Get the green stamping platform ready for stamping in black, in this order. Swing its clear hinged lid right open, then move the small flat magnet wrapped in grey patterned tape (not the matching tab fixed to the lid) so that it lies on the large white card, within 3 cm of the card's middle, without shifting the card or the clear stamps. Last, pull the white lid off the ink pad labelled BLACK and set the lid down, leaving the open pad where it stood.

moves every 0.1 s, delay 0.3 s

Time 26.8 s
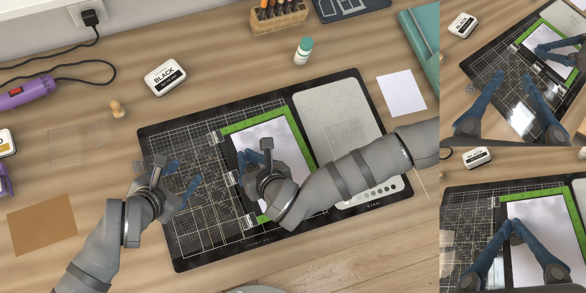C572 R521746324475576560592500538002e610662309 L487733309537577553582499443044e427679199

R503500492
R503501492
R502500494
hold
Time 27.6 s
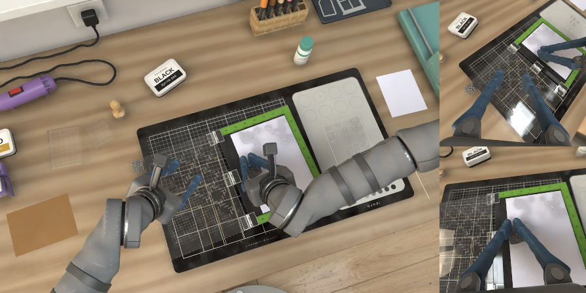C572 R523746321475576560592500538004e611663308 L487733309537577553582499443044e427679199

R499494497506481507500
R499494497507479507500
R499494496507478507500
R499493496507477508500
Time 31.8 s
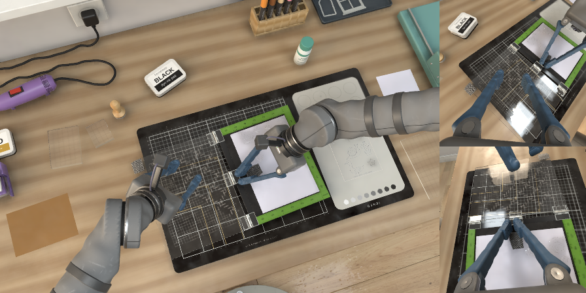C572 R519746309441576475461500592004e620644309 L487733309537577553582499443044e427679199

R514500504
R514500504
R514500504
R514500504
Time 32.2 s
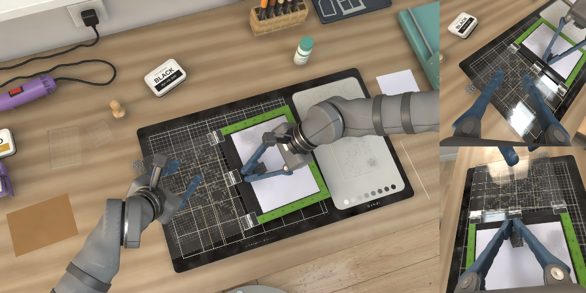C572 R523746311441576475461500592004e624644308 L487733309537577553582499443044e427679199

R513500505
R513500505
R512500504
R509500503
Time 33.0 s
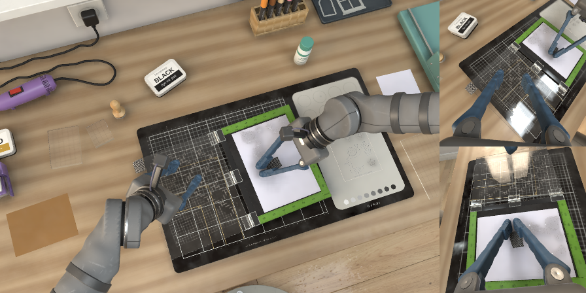C572 R532746314441576475461500592004e631645305 L487733309537577553582499443044e427679199

R502497497500486500500
R503499496500480500500
R503499495500478500500
R503499495500478500500
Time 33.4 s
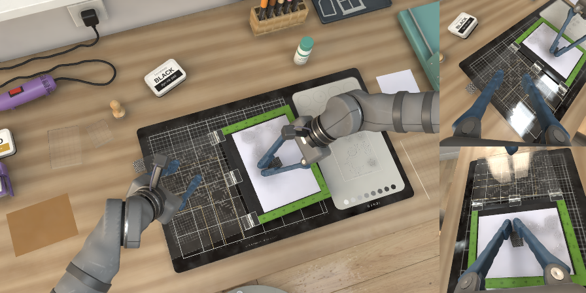C572 R532745314441576473459500591004e631644304 L487733309537577553582499443044e427679199

R504499495500478500500
R504500496500477500500e476499511
R504500496500477500500e474498511
R504500496500477500500
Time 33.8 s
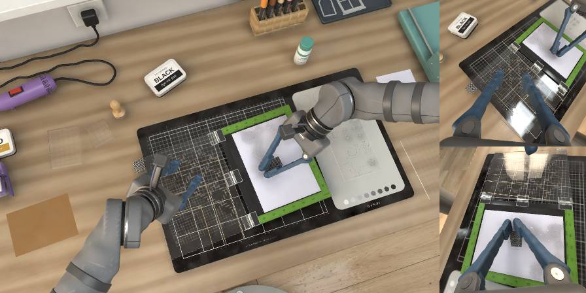C572 R533744312449576460439500579004e626645307 L487733309537577553582499443044e427679199

R504499496500478499500
R505499496500478499500
R504500496500479500500
R503500497500484500500
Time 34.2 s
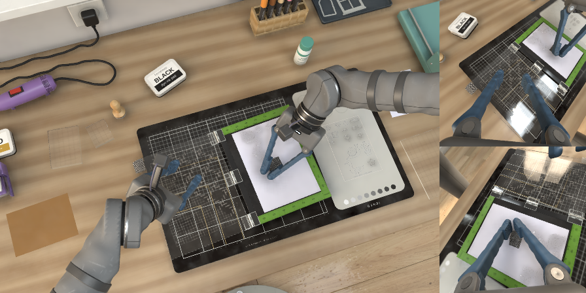C572 R535744311461576449420499560004e618645310 L487733309537577553582499443044e427679199

hold
hold
hold
hold
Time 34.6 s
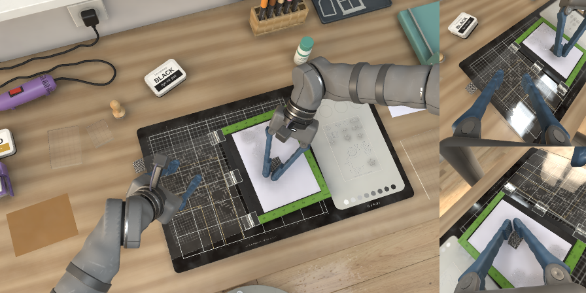C572 R536744310474576441408499540004e610645312 L487733309537577553582499443044e427679199

R499501499500499500500
R499502499500498500500
R499504499
R499504500
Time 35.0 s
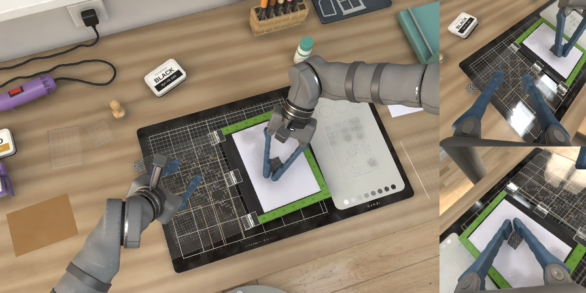C572 R536744310476577440407500537004e609645312 L487733309537577553582499443044e427679199

R500505500
R500505500
R500504500
hold
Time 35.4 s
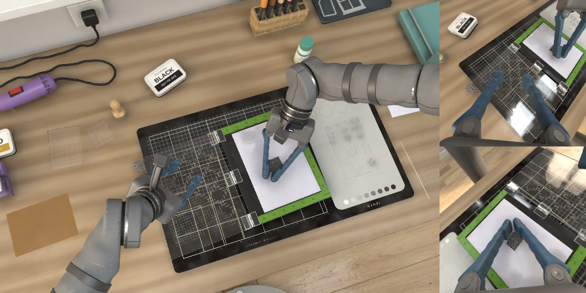C572 R536745309477577440406500535004e608646313 L487733309537577553582499443044e427679199

hold
R500500501
R501500502
R502499503
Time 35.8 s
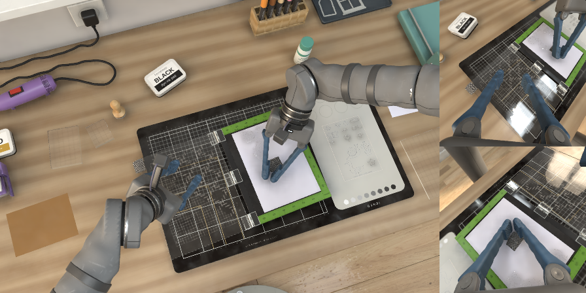C572 R536746309477577440406500535004e607646313 L487733309537577553582499443044e427679199

R504499504
R505500504e504503499
R506500505e505505498
R504501506
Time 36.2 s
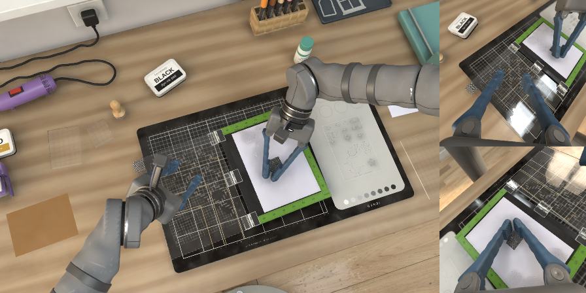C572 R536746310477577440406500535004e607646313 L487733309537577553582499443044e427679199

R501500507
R497500508
R496500509
R497500509
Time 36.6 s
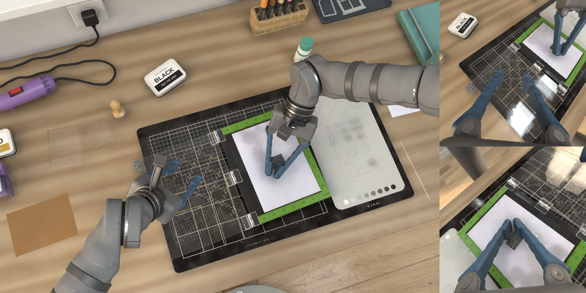C572 R538746312477577440406500535003e609647312 L487733309537577553582499443044e427679199

R497500508
R498500505
hold
R500496500
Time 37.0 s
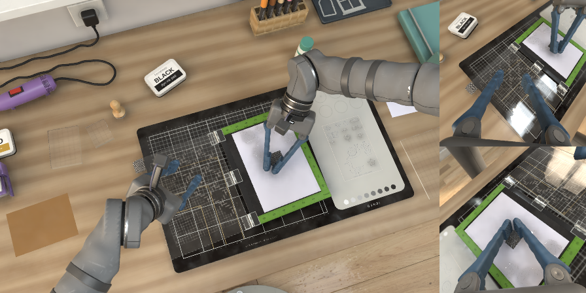C572 R537746315477577440406500535004e607648313 L487733309537577553582499443044e427679199

R501491500500501500500
R507482501500507500500
R514474502500515500500 L503500501501499500463
R523472505500520500500 L516501505501498500500
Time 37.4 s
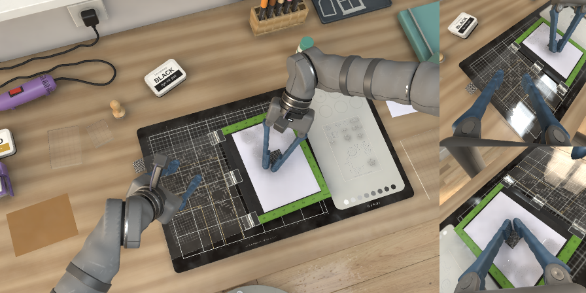C572 R536746316477577440406500535004e606648313 L487733309537577553582499443044e427679199

R529475506500522500500 L532503511500496500500
R533481508499523500500 L543505515500494500500
R536486510499523500500 L548505517500493501500
R537488510499523500500 L549504516500493500500
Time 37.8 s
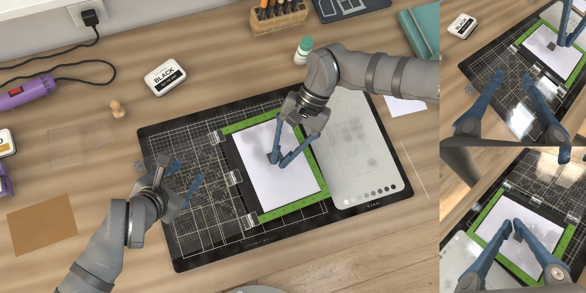C572 R542738317468577445413500550004e617644310 L490733310536576554583500444033e428679200

R538489511500522500500 L549504516500493500500
R539489511500522500500 L549505516500493500500
R539489511500523500500 L549505516500493500500
R539489511500523500500 L548505517501493500500
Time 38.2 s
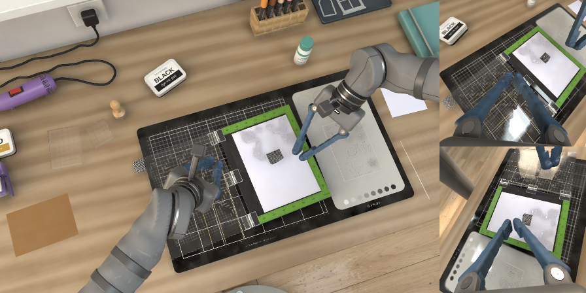C572 R554733320454577455430500571004e635641302 L505734316532577556587499451004e437682208

R537490510500522500500 L546504516501493500500e540499524
R526493507500515501500 L533503511
hold
L505500502
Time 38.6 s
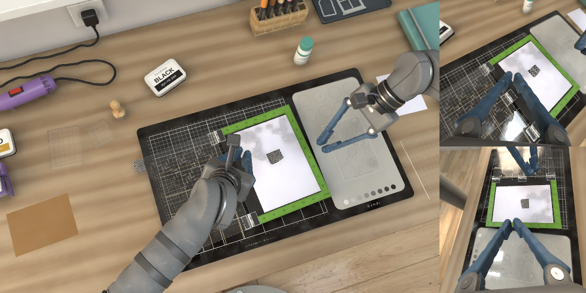C572 R567729324444577469451500587004e651641291 L521736322528577558591499458004e451684217

hold
R501500500
hold
L509504503500503500500
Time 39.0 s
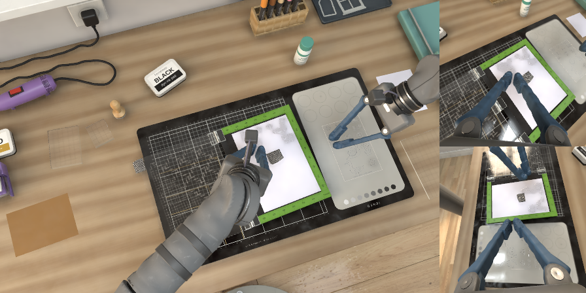C572 R571727326441576475460500592004e657640284 L528737324525576559592500461004e458684221

L527511510500507500500
L543519515500511501500
L551523518500512500500
L542522515500510500500
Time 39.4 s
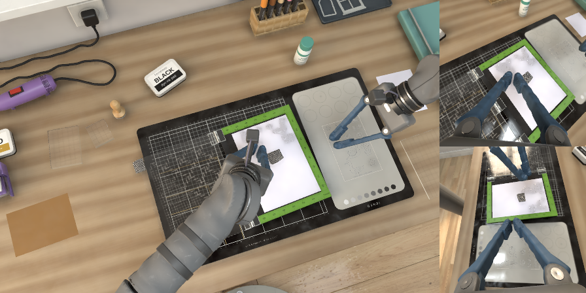C572 R572727326441576475460500592004e657640284 L529737325526576559591500459004e458684221

L526516510
L511510504
L503507501
L501505500
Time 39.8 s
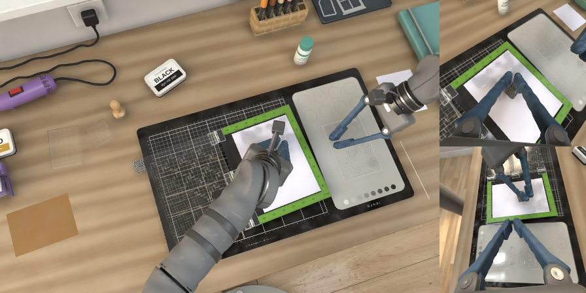C572 R572727326441576474460500592004e657640284 L544745330534577554585500448004e473684227

L500504500
hold
hold
L499501500
